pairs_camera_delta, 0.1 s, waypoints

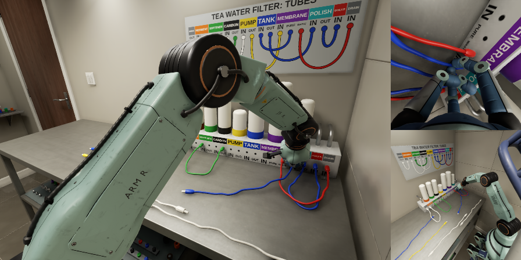R 357 122 704, 33 55 76, 35 -82 44, 17, tips 0 29 102, 8 -5 141, -9 -6 141. Base. Camera 430, -6 -93 -35

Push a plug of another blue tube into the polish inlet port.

position x=-1 y=+1 z=-2 rotation rx=+0.6 ry=+0.3 rz=-0.4 grip=-1 thumb thumb_x=+0 thumb_y=-1 thumb_z=+0 index index_x=-17 index_y=+3 index_z=-8 middle middle_x=+18 middle_y=+3 middle_z=-9 | base forward=+0 left=+0 turn_left=+0.0
